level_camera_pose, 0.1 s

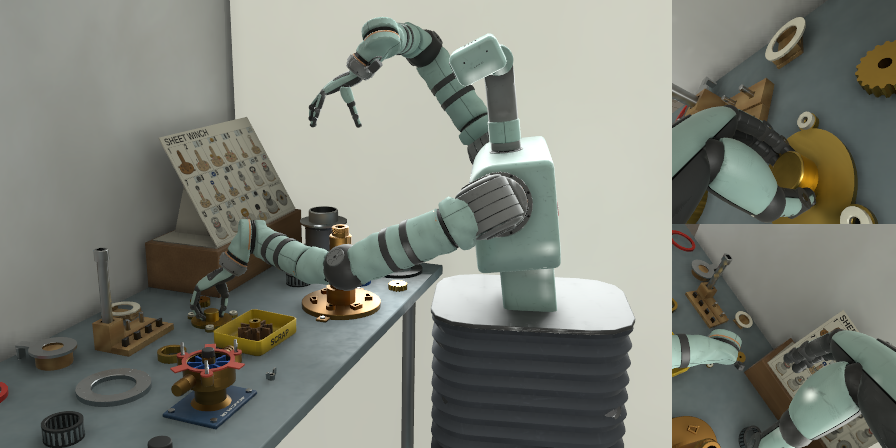R -4 225 1682, 0 100 0, -98 0 20, 81, tips 13 -10 103, 18 89 104, 3 90 105. L -290 648 1646, 0 100 0, 97 0 24, 27, tips 13 -19 104, 18 -59 105, 4 -57 105. Base. Camera 667, 0 26 97, 100 1 0
R499556670500600500402500520081t500500500i500500500m500500500 L428662662500600500597500524027t500500500i500500500m500500500 B500500500

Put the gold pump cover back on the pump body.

L428659662500600500597500524012t501483496i499512497m500506498
